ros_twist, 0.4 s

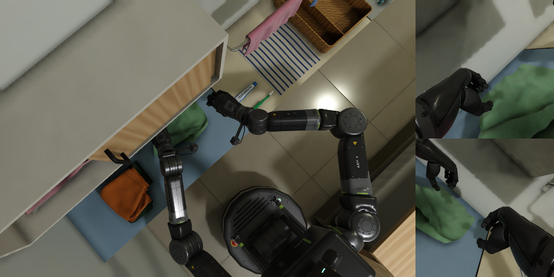R 681 -171 100, 38 9 -92, 90 20 39, 27, tips 15 26 124, 21 68 125, 4 68 125, -13 69 122, -27 70 109. L 771 37 74, 40 -13 -91, -86 28 -42, 32, tips 15 -23 124, 21 -71 125, 4 -70 125, -13 -71 121, -27 -73 109. Base. Camera 507 26 1179, 9 -8 -99, -67 -74 0

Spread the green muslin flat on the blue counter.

right_twist: {linear: {x: 0.106, y: 0.084, z: -0.052}, angular: {x: 0.00, y: -0.02, z: 0.01}}
right_gripper: {position: 0.029}
right_thumb: {thumb_x: 0.000, thumb_y: 0.000, thumb_z: 0.000}
right_index: {index_x: 0.000, index_y: 0.002, index_z: 0.000}
right_middle: {middle_x: 0.000, middle_y: 0.003, middle_z: 0.000}
right_ring: {ring_x: 0.000, ring_y: 0.000, ring_z: 0.000}
right_little: {little_x: 0.000, little_y: 0.003, little_z: 0.000}
left_twist: {linear: {x: 0.052, y: 0.071, z: -0.018}, angular: {x: 0.00, y: -0.02, z: 0.10}}
left_gripper: {position: 0.031}
left_thumb: {thumb_x: 0.000, thumb_y: 0.000, thumb_z: 0.000}
left_index: {index_x: 0.000, index_y: 0.005, index_z: -0.001}
left_middle: {middle_x: 0.000, middle_y: 0.000, middle_z: 0.000}
left_ring: {ring_x: 0.000, ring_y: 0.000, ring_z: 0.000}
left_little: {little_x: 0.000, little_y: 0.003, little_z: 0.000}
cmd_vel: {linear: {x: 0.000, y: 0.000}, angular: {z: 0.000}}
